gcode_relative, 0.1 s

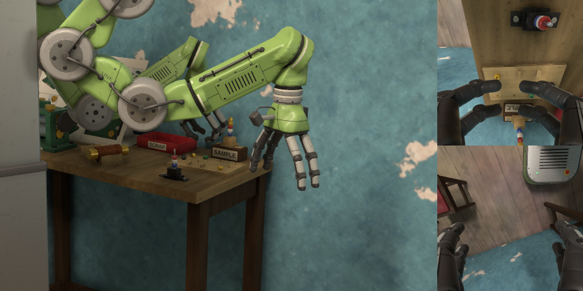R 347 -370 981, 0 0 -100, 0 100 0, 126, tips 18 -74 147, 18 74 147, -18 74 147, -18 -74 147. L 533 154 922, 27 11 -96, -35 94 1, 22, tips 18 19 131, 18 -19 131, -18 -19 130, -18 19 130. Base. Camera -628 -1428 1395, 59 77 -24, 80 -60 3

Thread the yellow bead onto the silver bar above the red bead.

T2 G91 G1 X15.2 Y-2.4 Z-11.7 A0.0 B0.0 C0.0 S21.7
